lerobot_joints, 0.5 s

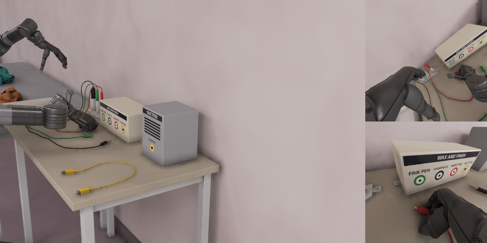R joints 89 25 -92 98 -142 85 -46, 596 -55 -3, 36 35 -87, 70 -71 0, 13, tips 17 26 107, 18 64 108, 6 43 74, -10 41 66, -22 39 60. L joints 132 28 -83 94 90 -97 66, 472 75 308, 0 0 -100, -100 0 0, 96, tips 15 12 123, 21 -106 124, 4 -106 125, -13 -107 122, -28 -104 102. Torso joints 241. Base. Camera -139 -2013 702, 53 79 -31, 83 -55 2
{"right_j1.pos": 89.4, "right_j2.pos": 24.7, "right_j3.pos": -92.1, "right_j4.pos": 98.3, "right_j5.pos": -142.2, "right_j6.pos": 84.6, "right_j7.pos": -46.4, "right_grip.pos": 14, "right_thumb_x.pos": 16.9, "right_thumb_y.pos": 25.6, "right_thumb_z.pos": 106.8, "right_index_x.pos": 17.5, "right_index_y.pos": 63.8, "right_index_z.pos": 108.2, "right_middle_x.pos": 6.2, "right_middle_y.pos": 43.4, "right_middle_z.pos": 74.3, "right_ring_x.pos": -9.6, "right_ring_y.pos": 40.5, "right_ring_z.pos": 66.1, "right_little_x.pos": -21.6, "right_little_y.pos": 39.0, "right_little_z.pos": 59.8, "left_j1.pos": 131.5, "left_j2.pos": 27.5, "left_j3.pos": -83.2, "left_j4.pos": 93.7, "left_j5.pos": 90.0, "left_j6.pos": -96.6, "left_j7.pos": 66.1, "left_grip.pos": 100, "left_thumb_x.pos": 15.1, "left_thumb_y.pos": 12.0, "left_thumb_z.pos": 123.1, "left_index_x.pos": 21.1, "left_index_y.pos": -105.6, "left_index_z.pos": 124.2, "left_middle_x.pos": 4.0, "left_middle_y.pos": -106.2, "left_middle_z.pos": 125.3, "left_ring_x.pos": -12.5, "left_ring_y.pos": -106.9, "left_ring_z.pos": 121.5, "left_little_x.pos": -28.1, "left_little_y.pos": -104.4, "left_little_z.pos": 102.2, "t1.pos": 241.4, "forward.pos": 0.0, "left.pos": 0.0, "turn_left.pos": 0.0}

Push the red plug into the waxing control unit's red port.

{"right_j1.pos": 89.3, "right_j2.pos": 24.6, "right_j3.pos": -92.1, "right_j4.pos": 98.2, "right_j5.pos": -142.2, "right_j6.pos": 84.6, "right_j7.pos": -46.4, "right_grip.pos": 2, "right_thumb_x.pos": 17.7, "right_thumb_y.pos": 31.9, "right_thumb_z.pos": 106.9, "right_index_x.pos": 19.4, "right_index_y.pos": 53.9, "right_index_z.pos": 108.3, "right_middle_x.pos": 6.3, "right_middle_y.pos": 43.5, "right_middle_z.pos": 75.0, "right_ring_x.pos": -9.7, "right_ring_y.pos": 40.8, "right_ring_z.pos": 66.2, "right_little_x.pos": -21.4, "right_little_y.pos": 39.1, "right_little_z.pos": 59.8, "left_j1.pos": 131.5, "left_j2.pos": 27.5, "left_j3.pos": -83.2, "left_j4.pos": 93.7, "left_j5.pos": 90.0, "left_j6.pos": -96.6, "left_j7.pos": 66.1, "left_grip.pos": 100, "left_thumb_x.pos": 15.1, "left_thumb_y.pos": 12.0, "left_thumb_z.pos": 123.1, "left_index_x.pos": 21.1, "left_index_y.pos": -105.6, "left_index_z.pos": 124.2, "left_middle_x.pos": 4.0, "left_middle_y.pos": -106.2, "left_middle_z.pos": 125.3, "left_ring_x.pos": -12.5, "left_ring_y.pos": -106.9, "left_ring_z.pos": 121.5, "left_little_x.pos": -28.1, "left_little_y.pos": -104.4, "left_little_z.pos": 102.2, "t1.pos": 241.4, "forward.pos": 0.0, "left.pos": -0.1, "turn_left.pos": 0.0}
